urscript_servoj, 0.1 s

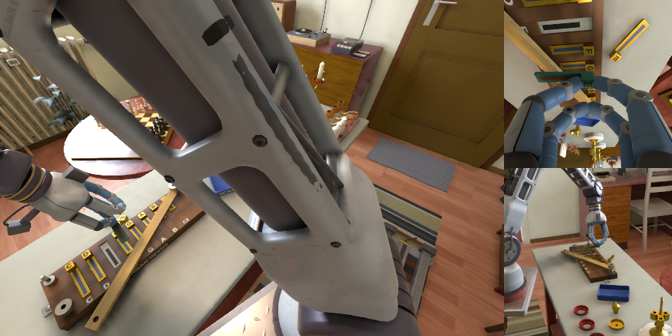R joints -45 27 108 -23 59 45, 704 273 109, 9 -39 -92, 97 25 -1, 10, tips 18 -13 146, 18 13 146, -18 5 143, -18 -5 143. Torso joints 299. Base. Camera 312 147 514, 60 -37 -71, -53 -85 0
servoj([-0.7879, 0.4740, 1.8905, -0.4047, 1.0375, 0.7902])
rq_move(235)
set_thumb([0.018, -0.013, 0.146])
set_index([0.018, 0.013, 0.146])
set_middle([-0.018, 0.005, 0.143])
set_ring([-0.018, -0.005, 0.143])
set_torso([0.299])
set_base([0.000, 0.000, 0.0000])

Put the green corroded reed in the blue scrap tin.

servoj([-0.6926, 0.4377, 1.9564, -0.4271, 1.0068, 0.7703])
rq_move(255)
set_thumb([0.018, 0.009, 0.134])
set_index([0.018, -0.018, 0.128])
set_middle([-0.018, -0.017, 0.129])
set_ring([-0.018, 0.017, 0.129])
set_base([0.000, 0.000, 0.0002])
